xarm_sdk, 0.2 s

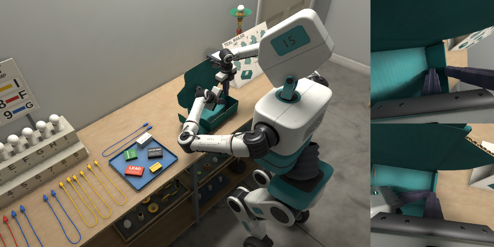R 481 -126 839, 2 -8 -100, -1 -100 8, 0. L 472 -111 785, 0 -75 -66, -1 -66 75, 0. Base. Camera -308 919 1858, 54 -48 -69, -71 -71 -6
right.set_servo_cartesian([481.1, -126.0, 839.2, 175.4, -1.0, -0.7])
right.set_gripper_position(0)
left.set_servo_cartesian([472.2, -111.3, 785.2, 131.2, -0.4, -0.2])
left.set_gripper_position(0)
base.move(0.0, 0.0, 0.0)

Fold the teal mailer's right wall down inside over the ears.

right.set_servo_cartesian([480.0, -122.1, 820.6, 183.1, -0.1, -0.3])
right.set_gripper_position(1)
left.set_servo_cartesian([471.9, -119.5, 772.3, 131.9, 0.1, -0.6])
left.set_gripper_position(2)
